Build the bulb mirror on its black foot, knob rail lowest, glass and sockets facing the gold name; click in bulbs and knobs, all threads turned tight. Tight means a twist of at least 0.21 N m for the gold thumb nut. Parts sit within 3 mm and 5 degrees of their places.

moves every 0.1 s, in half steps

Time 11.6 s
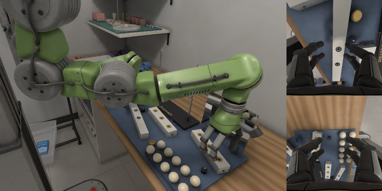C529 R561598350500600500414500448059t518462647i518538647m482538647r482462647e484544350 L488629457501600500597499525054t518535646i518465646m482465646r482535646e413572438

L505484519t500497500i500505500m500505500r500495500
L514474536t500484497i500523495m500523495r500477495
L514486533t500496499i500506499m500506499r500494499
L508506523t500503501i500495501m500495501r500505501
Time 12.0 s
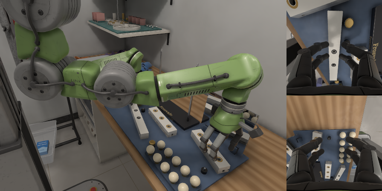C529 R561598350500600500414500448059t518462647i518538647m482538647r482462647e484544350 L491626463500600500597500525035t518527645i518477645m482477645r482524645e417571440

L503510511
L501502503500502500500
hold
L496498500500500500500
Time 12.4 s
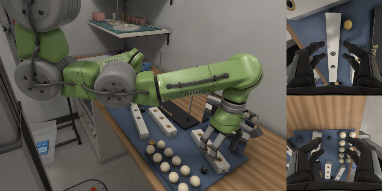C529 R561598350500600500414500448059t518462647i518538647m482538647r482462647e484544350 L492627464500600500597500525048t518532647i518468647m482468647r482532647e418571441

hold
hold
hold
L496524495
L492546493500498500500
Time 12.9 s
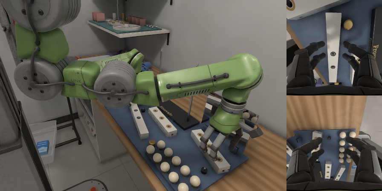C529 R561598350500600500414500448059t518462647i518538647m482538647r482462647e484544350 L491629463500600500597500525049t518532647i518468647m482468647r482532647e417571441

L493548496
L498536499
L498520499
hold
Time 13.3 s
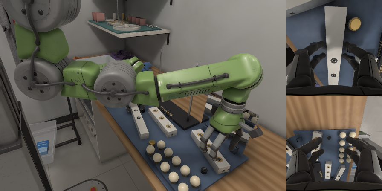C529 R561598350500600500414500448059t518462647i518538647m482538647r482462647e484544350 L491638463500600500597500526049t518532647i518468647m482468647r482532647e417573440

hold
Lt500497500i500503500m500503500r500497500
Lt500491500i500508500m500508500r500492500
Lt500496499i500506499m500506499r500494499
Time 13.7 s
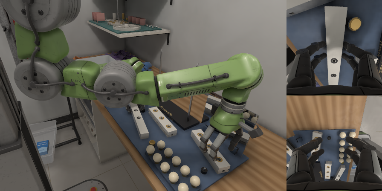C529 R561598350500600500414500448059t518462647i518538647m482538647r482462647e484544350 L491637463500600500597500526039t518527647i518472647m482472647r482528647e417573440

Lt500482494i500526491m500526491r500474491
Lt500468485i500544477m500544477r500456477
Lt500459477i500554463m500554463r500446463
Li500553464m500553464
Lr500447464
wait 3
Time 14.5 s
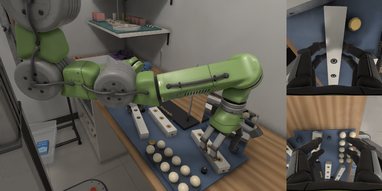C529 R561598350500600500414500448059t518462647i518538647m482538647r482462647e484544350 L491638463500600500597500526032t518524645i518475645m482476645r482524645e417573440

L497472501
L500442500501500498500
L510420503506498485500
L518408508511496472500
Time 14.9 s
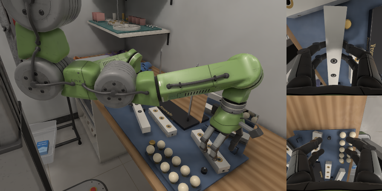C529 R561598350500600500414500448059t518462647i518538647m482538647r482462647e484544350 L493625463508600503596492527032t518524645i518475645m482475645r482524645e415572440

L530398512517494457500
L541392516523492447500
L545390518523490442500
L546392517524490440500
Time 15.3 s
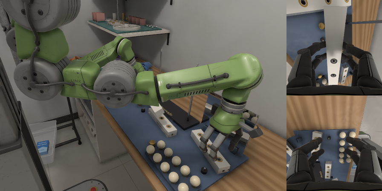C529 R561598350500600500414500448059t518462647i518538647m482538647r482462647e484544350 L503601467544587521583451527032t518524645i518475645m482475645r482524645e406573437

L545394518524490440500
L546394517524492440500
L548392518525492439500
L548392518524492438500
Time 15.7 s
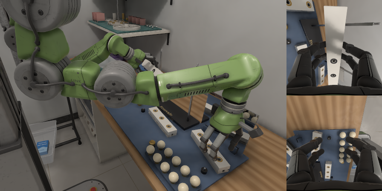C529 R561598350500600500414500448059t518462647i518538647m482538647r482462647e485544350 L515577472574554539551416519032t518524645i518475645m482475645r482524645e399575435

L549394519524490438500
L548396520525490439500
L550402521525492443500
L551416519522492448500
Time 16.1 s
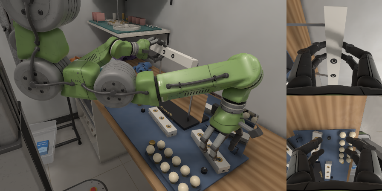C529 R561598350500600500414500448059t518462647i518538647m482538647r482462647e485544350 L526555476586511551510401504032t518524645i518475645m482475645r482524645e401577435

L547462519514496467500
L537506521506500485500
L519516515
hold
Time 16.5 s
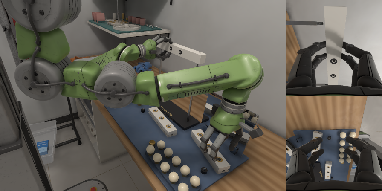C529 R561598350500600500414500448059t518462647i518538647m482538647r482462647e484544350 L533554480586500552500400500032t518524645i518475645m482475645r482524645e407578436

hold
hold
L496498500498500499500
L497498501
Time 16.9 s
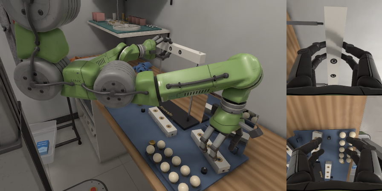C529 R561598350500600500414500448059t518462647i518538647m482538647r482462647e484544350 L533554480586500552500400500032t518524645i518475645m482475645r482524645e407578436

hold
hold
hold
L497502498498500499500
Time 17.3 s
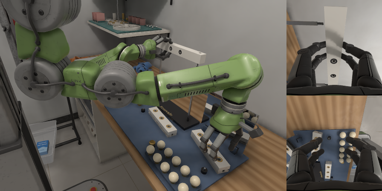C529 R561598350500600500414500448059t518462647i518538647m482538647r482462647e484544350 L533554480586500552500400500032t518524645i518475645m482475645r482524645e407578436

L495506497
L496508495498500499500
L496508495
L497508498498500499500
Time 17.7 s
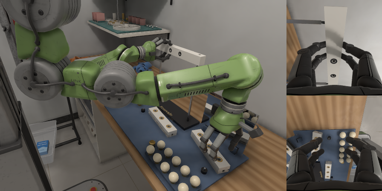C529 R561598350500600500414500448059t518462647i518538647m482538647r482462647e484544350 L533556479586500552500400501032t518524645i518475645m482475645r482524645e406579436

L496510500
L497510501
L497510501
L497508501
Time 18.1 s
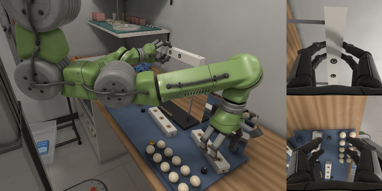C529 R561598350500600500414500448059t518462647i518538647m482538647r482462647e484544350 L533559479586500552500400501032t518524645i518475645m482475645r482524645e405579436

L496508500
L496508500
L497506501
hold
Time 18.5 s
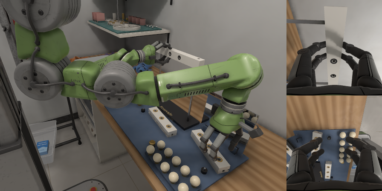C529 R561598350500600500414500448059t518462647i518538647m482538647r482462647e484544350 L533560479586500552500400501032t518524645i518475645m482475645r482524645e405579436

hold
R490498526t500502500i500498500m500498500r500502500 L497524501
R481498554501500498500t500505499i500493499m500493499r500507499 L498550499t500462479m500553464
R470496582502500497500t500520496i500472493m500472493r500528493 L497574501
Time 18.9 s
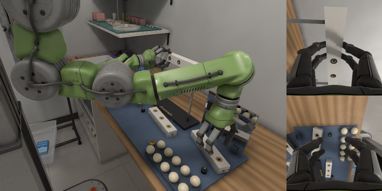C529 R559598357501600501414501448050t518466646i518533646m482533646r482467646e483545352 L533568479586500552500400501032t518524645i518476645m482475645r482524645e404580436

R463496603502500497500t500503500i500495500m500495500r500505500 L497586501
R460496615502500497500t500496502i500507502m500506502r500494502e475524527 L497596501e496506500
R461496618502500497500t500491502m500513503r500487503 L497596501e502506501
R459498617504500497500i500507501 L498596499
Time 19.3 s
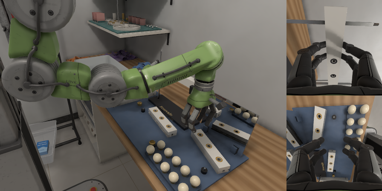C529 R551597382504600501415504448050t518467647i518533647m482532647r482468647e477549358 L533589479586500552500400501032t518524645i518475645m482475645r482524645e403582435

R460498615504500497500 L498596499
R462498616504500497500 L498592499
R462496616504500497500 L497590501
R460496615504500497500 L500574500
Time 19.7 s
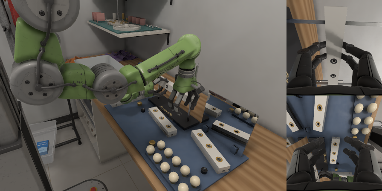C529 R543597408506600503415506448052t518466647i518534647m482534647r482466647e475551365 L533609479586500552500400501032t518524645i518475645m482475645r482524645e406583436

R460496615503500495500 L498554499
R461496618 L498526499
R461496618504500497500 L500506500
R462496616505500496500
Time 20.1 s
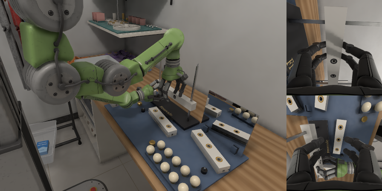C529 R535597433509600504415509449052t518466647i518534647m482534647r482466647e476551375 L533615479586500552500400501032t518524645i518475645m482475645r482524645e409583436

R466498614505498496500
R489502609
R518508599504500497500
R553516580
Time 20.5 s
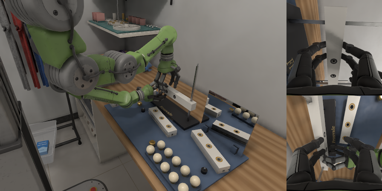C529 R535598456511599505415511448052t518466647i518534647m482534647r482466647e481548390 L533614479586500552500400501032t518524645i518475645m482475645r482524645e409583436

R575526558
R562542533
R533554514e525492516
R513550501
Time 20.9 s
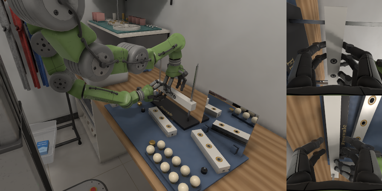C529 R545608463510599505415511448052t518466647i518534647m482534647r482466647e490544399 L533615479586501552500400501032t518524645i518475645m482475645r482524645e409583436

R505534496t500503500i500497500m500497500r500503500
R503518495t500509500i500491500m500492500r500508500 L498496499
Rt500512500i500488500m500488500r500512500
Rt500508500i500492500m500492500r500508500
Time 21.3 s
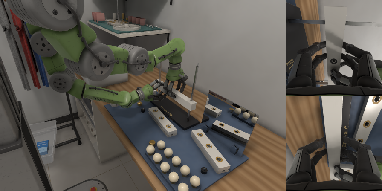C529 R546612463511599506415512448033t518476647i518525647m482525647r482475647e490545399 L533614479586500552500400501032t518524645i518475645m482475645r482524645e409582436

Rt500511496i500483495m500484495r500517495
R498498499t500525489i500464483m500464483r500535483
Rt500538478i500449465m500449465r500550466
Rt500539476i500447461m500447462r500552462
hold
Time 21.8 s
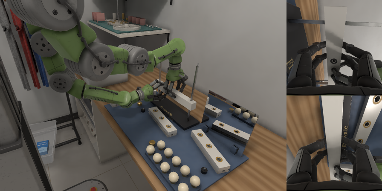C529 R546612463511599506415512448025t518480645i518521646m482522645r482479645e490545399 L533614479586500552499400501032t518524645i518475645m482475645r482524645e409582436

hold
Lt500470486i500544476m500544476r500457476
Lt500489497i500517495m500517495r500483495
Lt500501500i500500501m500500501r500500501
Lt500501500i500499500m500499500r500501500
Lt500501500i500499500m500499500r500501500
Lt500501499i500499499m500499499r500501499
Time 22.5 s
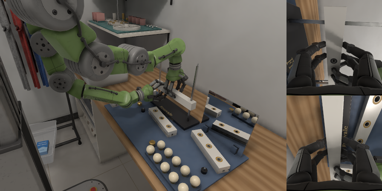C529 R546612463511599506415512448025t518480645i518521646m482522645r482480645e490545399 L533614479586500552499400502038t518527645i518472646m482472646r482527646e409582436

Lt500506500i500495500m500495500r500506500
Lt500509501i500492500m500492500r500509500
Lt500507502r500507501
Lt500503501m500496501
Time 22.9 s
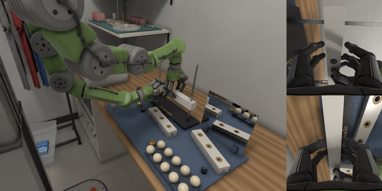C529 R546612463511599506415512448025t518480645i518521646m482522645r482480645e490545399 L533614479586500552499400501052t518535646i518466646m482466646r482534646e409582436

Li500499501
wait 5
L499498497
hold
hold
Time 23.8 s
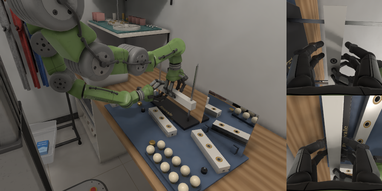C529 R546612463511599506415512448025t518480645i518521646m482523645r482480645e490545399 L533614479586500552499400501054t518535647i518465647m482464647r482535646e409582436

hold
L474498485
L450498470
L437498449
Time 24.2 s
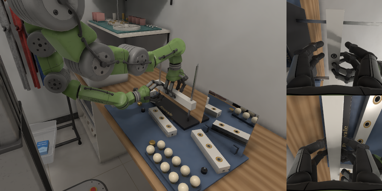C529 R546612463511599506415512448025t518480645i518521646m482523645r482480645e490545399 L526614474586501552500400502054t518535647i518465647m482464647r482535646e404583435

L434494431499500502500
L426492415493500512500
R498500499 L425488409487500523500
R498516499 L436484430480498535500
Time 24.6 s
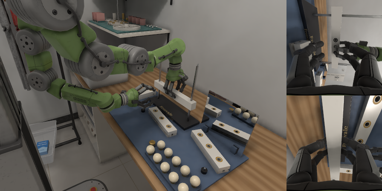C529 R546613463511599506415512448025t518480645i518521646m482523645r482480645e490545399 L511613457584515552512401509054t518535647i518465647m482464647r482535646e387582437

R498536499 L452482455473500544500
R498556499 L464480482469500551500
R498568499 L471474507466500557500e503498486
R499568497t500537478m500447462r500550463 L473470531465502558500e532504472
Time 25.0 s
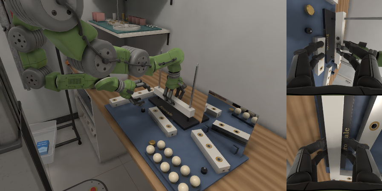C529 R546625463511599505415512448025t518480645i518521646m482523645r482480645e491547401 L502610455570557544548418531054t518535647i518465647m482464647r482535646e382579438

R499556497 L473468552465502558500e562506471
R497540498 L463468573465502558500e589502481
R498526499t500534481i500451466m500450467r500547468 L452468590465500558500e606494503
R497514496t500517494i500474490m500474490r500525490 L437468595467500555500e611488528
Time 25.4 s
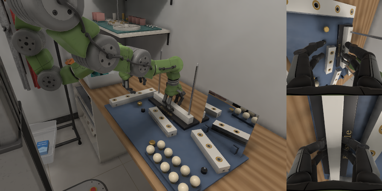C529 R546634463511599506415512448026t518480645i518521646m482523645r482480645e493547402 L493604471539589524576454546054t518535647i518465647m482464647r482535646e397580434

Rt500499500i500499500m500500501r500500501e502500501 L425470598469500551500e595476544
R497500496i500501500m500501500r500499500 L415476594472498546500
Rt500499500i500501500m500501500 L412478588476498542500
Rt500499499i500501499m500501499r500500499 L423484571481498533500
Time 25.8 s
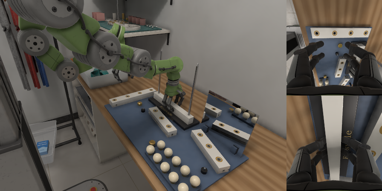C529 R546634463511599506415512448031t518477646i518524646m482525646r482477646e493547402 L474600489509599504585490551054t518535647i518465647m482464647r482535646e412573443

R497500496t500497500i500503500m500503500r500498500 L438488553486498524500
Rt500490500i500510500m500509500r500489500 L461492529494498515500
Rt500490501i500511501m500509501r500487501 L483494509
Rt500494501i500507501m500506501r500492501
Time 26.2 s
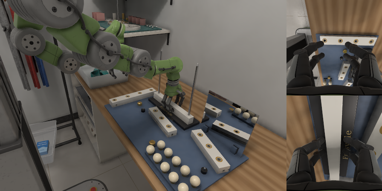C529 R546634463511599506415512448050t518467646i518533647m482533646r482466646e493548402 L467599495501600499585500552054t518535647i518465647m482464647r482535646e413565447

Rt500498501
hold
Rr500501500
hold
R500498496 L498498499
hold
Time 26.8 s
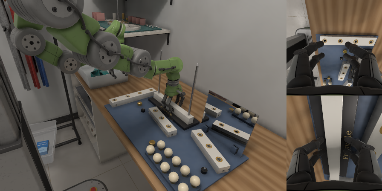C529 R546634463511599506415512448052t518466647i518535647m482534647r482466647e493548402 L467599495501600500585500552054t518535647i518465647m482464647r482535646e413565447

hold
R499472497
R496446495
R475436484
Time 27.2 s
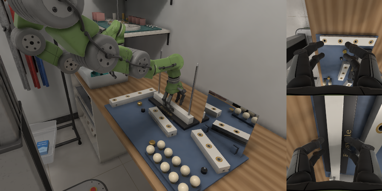C529 R546629463511599506415513448052t518466647i518535647m482534647r482466647e491549400 L467599495501600500585500552054t518535647i518465647m482464647r482535646e413565447

R450438470
R425448453
R414462440t500497500i500502500m500503500r500497500
R435490424496506507500t500495500i500504500m500505500r500495500
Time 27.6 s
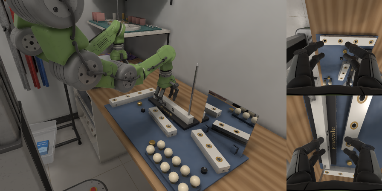C529 R532617454512599507415513448053t518466647i518535647m482535647r482466647e479558388 L467599495501600500585500552054t518535647i518465647m482464647r482535646e413565447

R468514413494512510500
R503534405492516514500
R521546409491516516500
R520548436493512512500 L501500498
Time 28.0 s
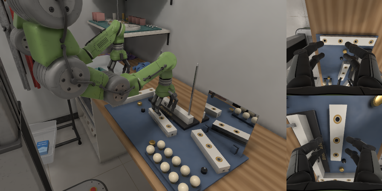C529 R530623435503600502410504457060t518461647i518538647m482539647r482461647e476562377 L467599495501600500585499552054t518535647i518465647m482464647r482535646e413565447

R508540465496506507500i500501500
R501522487
hold
hold
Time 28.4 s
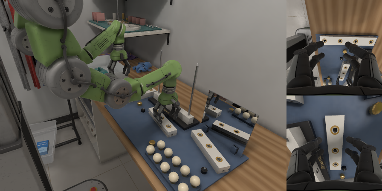C529 R532629431500600500409500460061t518461647i518539647m482539647r482461647e477563376 L467599495501600500585499552054t518535647i518465647m482464647r482535646e413565447

hold
hold
hold
hold
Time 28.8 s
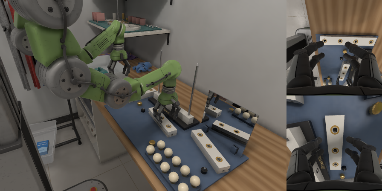C529 R532629431500600500409500460061t518461647i518539647m482539647r482461647e477563376 L467599495501600500585500552054t518535647i518465647m482464647r482535646e413565447

R497522498
R495546497499502497500
R495548497
R498536499
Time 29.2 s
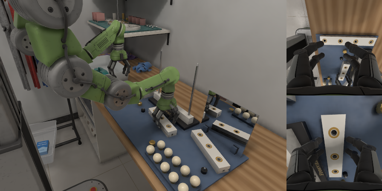C529 R531637431501600499408501460061t518461647i518539647m482539647r482461647e477565376 L467599495501600500585499552054t518535647i518465647m482464647r482535646e413565447

R500518500
hold
hold
Rt500503500i500497500m500497500r500503500
Rt500508500i500492500m500492500r500508500
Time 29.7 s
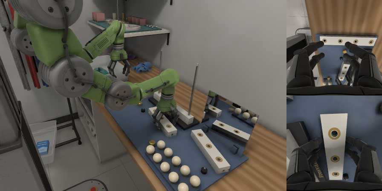C529 R531639431501600499408501460060t518462647i518538647m482538647r482462647e477566377 L467599495501600500585499552054t518535647i518465647m482464647r482535646e413565447

Rt500512500i500488500m500488500r500512500
Rt500505499i500492499m500492499r500508499
Rt500517495i500474492m500474492r500526492
Rt500533486i500454477m500454477r500545478
